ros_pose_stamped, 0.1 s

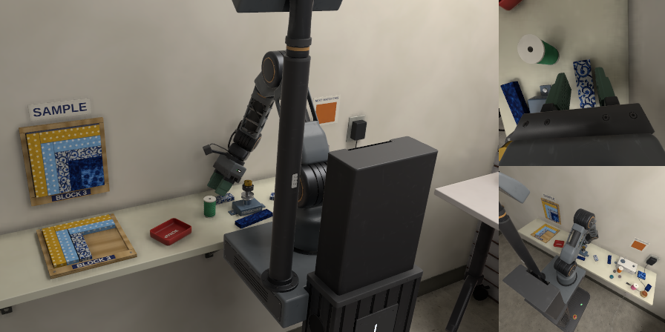R 445 85 932, -3 57 -82, 100 5 0, 41. Base. Camera -866 728 1697, 78 -45 -42, -48 -87 4
pose: {position: {x: 0.4450, y: 0.0853, z: 0.9322}, orientation: {x: -0.658, y: -0.690, z: -0.206, w: 0.219}}
gripper: {position: 0.0413}
base: {forward: 0.0000, left: 0.0000, turn_left: 0.000}

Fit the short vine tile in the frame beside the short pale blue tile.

pose: {position: {x: 0.4451, y: 0.0841, z: 0.9253}, orientation: {x: -0.658, y: -0.690, z: -0.206, w: 0.218}}
